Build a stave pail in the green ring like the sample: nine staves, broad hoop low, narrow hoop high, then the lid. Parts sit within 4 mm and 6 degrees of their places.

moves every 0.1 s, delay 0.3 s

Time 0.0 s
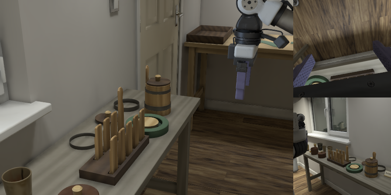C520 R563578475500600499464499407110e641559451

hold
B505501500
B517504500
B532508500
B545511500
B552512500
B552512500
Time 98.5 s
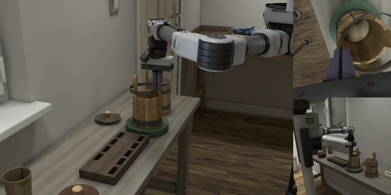C520 R508610567500600500406500535003e545554485

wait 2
R501500499500500501500
R503501499e502497498
R506503498500500501500e502498496
R507504497500500501500e504500496
R506505498500500501500
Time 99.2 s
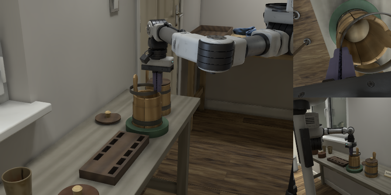C520 R508610567500600500406500535003e545555484

R503505499500500501500
R501505500
R500505500
R500504500
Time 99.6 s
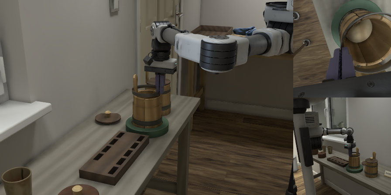C520 R511612566498600500406498535003e546554483

R500503500500500500523
hold
hold
hold
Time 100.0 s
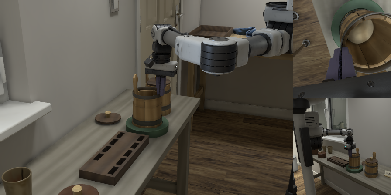C520 R511614566498600500406498535003e546556483

hold
hold
hold
hold
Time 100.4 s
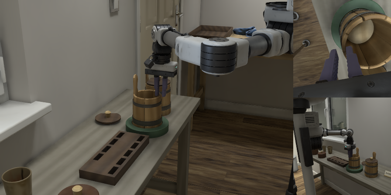C520 R511614566498600500406498535024e546556483

R500494500500500500524
R500488502
R497487510
R493491520
R487496533500499500500
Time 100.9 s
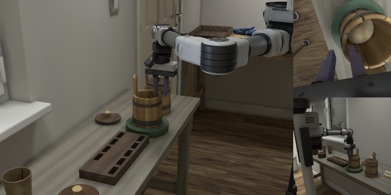C520 R511614566498600500406498535026e546555483

R481499542500498500500e471496539
R476500544500497499500e471495544
R472500540
R468500533500498500500
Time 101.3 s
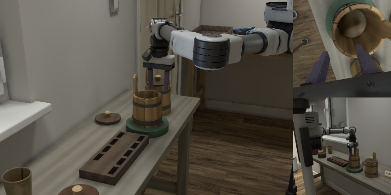C520 R508609574498600500406498534050e540554490

R465502526500498500500
R461509519500498500500e488503529
R457518512500497500500e490507526
R453532504e493516523
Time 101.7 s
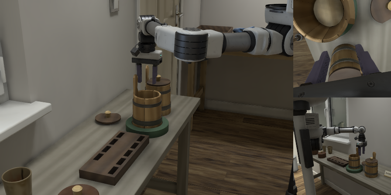C520 R496609592499600500405499531050e529553507

R451544498501498501500e494523522
R450549491501498501500e495525522
R453547487500498501500e497523522
R464536487500498501500
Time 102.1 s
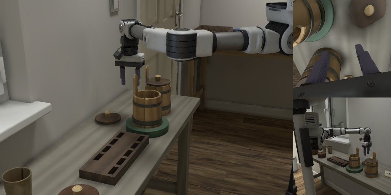C520 R479616597500600500404500528050e525557520

R477523490
R488510493
R496503497
hold
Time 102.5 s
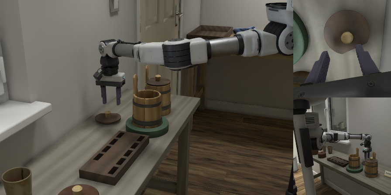C520 R460635594501600500403501525050e523566530

hold
hold
R500504500
R500509499
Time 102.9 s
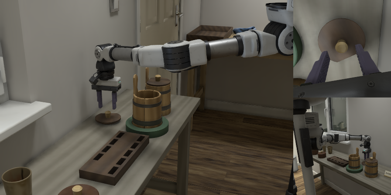C520 R457637592500600500403500525050e523567531

R500516499
R500519500500499500500
R500517500
R500512500
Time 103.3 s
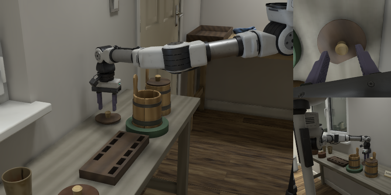C520 R457640592500600500403500525050e523568531

hold
R500501500
R500500500500500500460
R500500500500500500460
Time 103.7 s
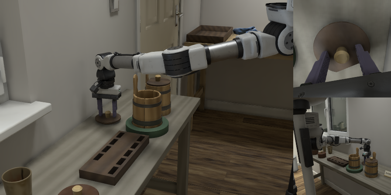C520 R457646592500600500403500524050e524572532

R500500500500500500460
R500500500500500500460
R500500500500500500473
hold
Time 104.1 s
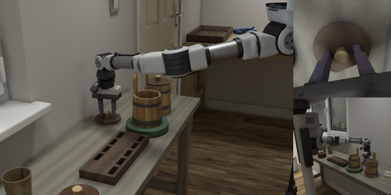C520 R457646592500600500403500524034e524572532

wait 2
R500493500
R500484500e499489496
R500469500e498481494
R500456500e497477495
R500447500e498475495
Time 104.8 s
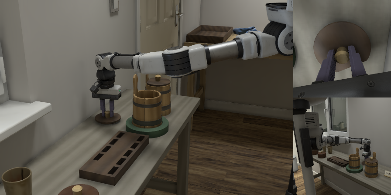C520 R457646592500600500403500524025e524572532

R500444500e498472497
R500444500e499470497
R499444499
R500443499
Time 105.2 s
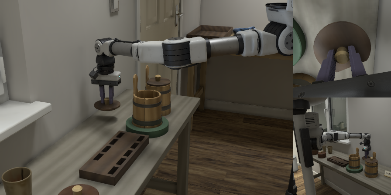C520 R457629592499600500403499524025e523563529

R502444499500499500500
R509450497500493500500e503473495
R518457493500485499500e507475484
R530471487500476499500e509482472
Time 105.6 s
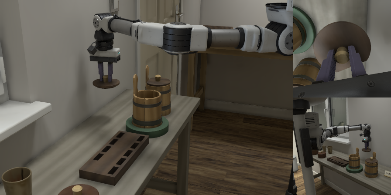C520 R457604591500600500403500524025e523551529

R540484483500469499500
R546494481500464499500
R548498481500462499500e517496459
R548501481500462499500e519493462
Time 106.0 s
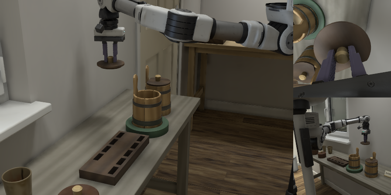C520 R465586589499600500400499503025e525541522

R548501481500463499500e520492465
R544502483500466499500e519494470
R537505486500471499500e517496475
R524515490500481499500
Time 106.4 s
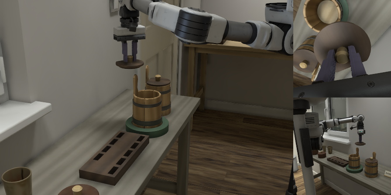C520 R484585581499600500412499452025e533539504

R513527495500490499500
R505539499500496499500
R502543500e498521497
R501535500e499515498
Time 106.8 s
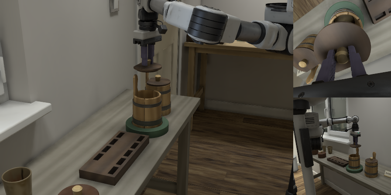C520 R500587574499600500439499421025e540537494

R500522500e499508500
R500510500
hold
hold
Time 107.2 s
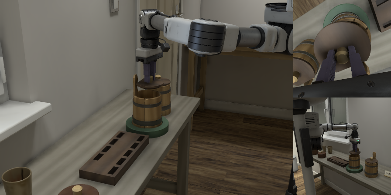C520 R501604574500600500442500419025e539545492

hold
hold
R498500499
R497501497
R496503495500499500500
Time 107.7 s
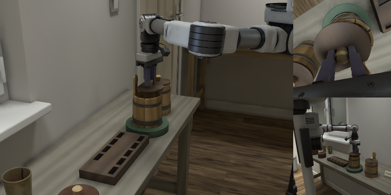C520 R501606574500600500442500419025e539546492

R494504494
R495505495
R496505497501500500500
R498505498
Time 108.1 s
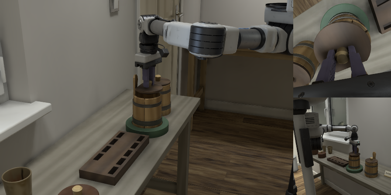C520 R500607573500600500442500418025e539546492

R500504499
R500504500
R500504500
R500505500
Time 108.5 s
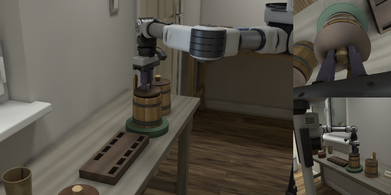C520 R498609571500600501442501418025e540548491

R500505500500500500516
R500503500
hold
hold
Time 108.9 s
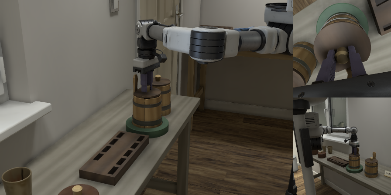C520 R498611571500600501442501418025e540549491

hold
hold
R500493500
R500484500
R502470499e502483500
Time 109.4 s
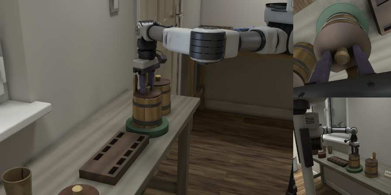C520 R498612571500600501442501418041e540550491

R506458497e505476498
R517452494e511474492
R528454490e517476486
R537465486
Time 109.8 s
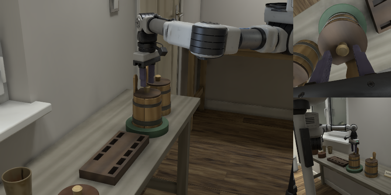C520 R499603571500600501442501418041e540546490

R541479484
R533491487
R521497492
R510500497
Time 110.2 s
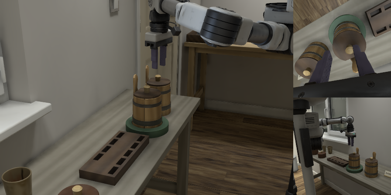C520 R511586566499600501442500418041e547537485

R504501499
hold
hold
hold
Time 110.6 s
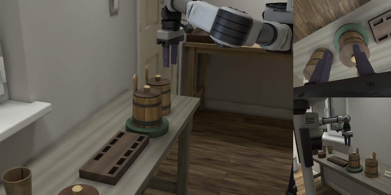C520 R519584564499600501442500418041e553536479

hold
hold
hold
hold
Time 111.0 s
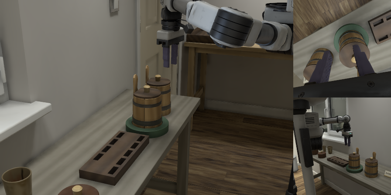C520 R519584563500600501442501418041e553536479

hold
hold
hold
hold
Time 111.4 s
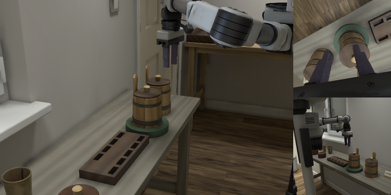C520 R519584563500600501442501418041e553536479

done
